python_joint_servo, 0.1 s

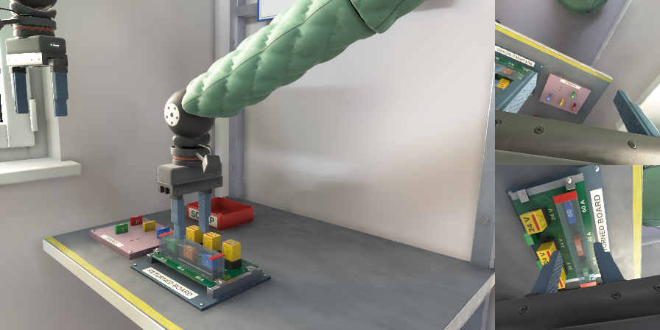R joints 96 47 -125 127 73 -64 6, 566 -186 98, 0 0 -100, -97 23 0, 45. L joints 143 14 -141 143 -70 34 -87, 440 58 311, 0 0 -100, 0 100 0, 110. Torso joints 792. Camera 27 -640 342, 84 52 -18, 53 -85 1
right.servo_j([1.681, 0.821, -2.179, 2.216, 1.282, -1.109, 0.105])
right.gripper.move(0.045)
left.servo_j([2.503, 0.246, -2.469, 2.495, -1.226, 0.594, -1.512])
left.gripper.move(0.110)
torso.move(0.792)

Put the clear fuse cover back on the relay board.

right.servo_j([1.744, 0.870, -2.170, 2.260, 1.336, -1.146, 0.070])
right.gripper.move(0.080)
left.servo_j([2.502, 0.244, -2.469, 2.494, -1.227, 0.592, -1.509])
